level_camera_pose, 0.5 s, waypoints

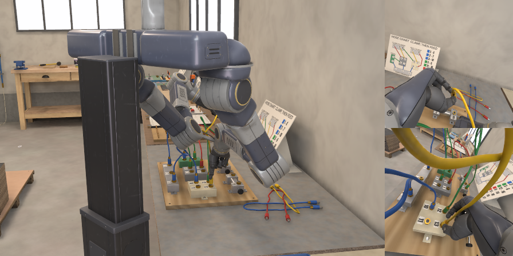R 67 574 1533, -20 98 1, 8 1 100, 7, tips 15 31 124, 16 64 126, 7 44 67, -10 42 58, -22 41 53. L 126 370 1623, 45 68 -57, -78 0 -62, 4, tips 16 -30 124, 17 -53 125, 7 -46 62, -10 -44 56, -22 -42 51. Base. Camera 1524, 0 25 97, 100 1 0
R517643633480598501508501600007t500500500i500500500m500500500r500500500l500500500 L532593656545568443422500438004t500500500i500500500m500500500r500500500l500500500 B500500500

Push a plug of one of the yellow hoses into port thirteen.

R517643633493600500508501600000t500509501i501489500m499500507r500498507l501498507 L532593656545568443422500438000t502484495i501513494r500501500l501500500
